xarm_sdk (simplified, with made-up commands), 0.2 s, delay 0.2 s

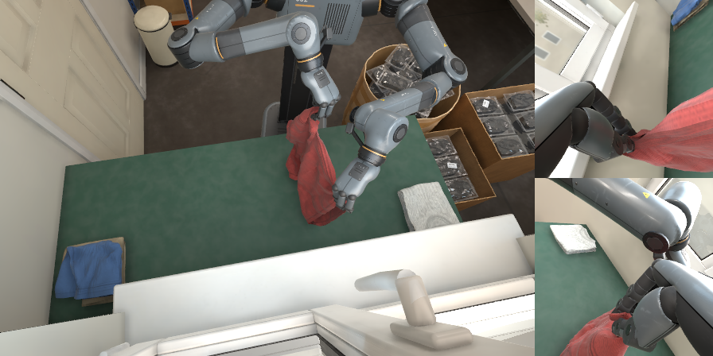R 470 10 326, 6 0 -100, 76 65 4, 0, tips 16 32 122, 23 46 123, 6 47 125, -13 48 121. L 721 78 276, 34 9 -94, -74 64 -21, 0, tips 15 -38 124, 24 -51 125, 6 -47 125, -13 -48 121. Base. Camera 952 -111 974, -38 -2 -93, -8 100 1
right.set_servo_cartesian([469.6, 10.0, 326.2, 177.6, 2.1, 130.5])
right.set_gripper_position(0)
right.move_thumb(15.6, 31.9, 122.1)
right.move_index(23.4, 46.2, 123.4)
right.move_middle(5.6, 47.3, 124.6)
right.move_ring(-12.7, 48.3, 121.0)
left.set_servo_cartesian([720.5, 78.0, 276.1, -167.5, 16.4, -127.5])
left.set_gripper_position(0)
left.move_thumb(15.1, -37.8, 124.2)
left.move_index(23.8, -50.8, 125.1)
left.move_middle(5.6, -47.3, 124.9)
left.move_ring(-12.6, -48.0, 121.2)
base.move(0.0, 0.0, 0.0)

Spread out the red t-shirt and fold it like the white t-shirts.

right.set_servo_cartesian([462.5, 47.3, 297.1, 178.0, 1.8, 123.6])
right.move_thumb(21.1, 63.2, 107.6)
right.move_index(22.3, 27.2, 113.0)
right.move_middle(5.6, 36.6, 118.6)
right.move_ring(-12.2, 48.0, 121.4)
left.set_servo_cartesian([715.3, 110.2, 248.8, -168.7, 15.0, -128.7])
left.move_thumb(22.4, -77.2, 103.4)
left.move_index(21.9, -26.6, 113.2)
left.move_middle(5.6, -35.9, 118.2)
left.move_ring(-13.1, -48.3, 121.1)
